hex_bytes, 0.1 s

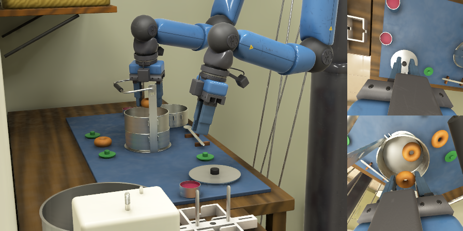R -78 382 1603, 3 99 14, -98 0 22, 52. L 60 376 1295, -25 97 -8, -30 0 95, 22. Base. Camera 523, 0 26 97, 100 1 0

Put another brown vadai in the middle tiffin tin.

8107FE872800800800766800800800800800800C3D800800800
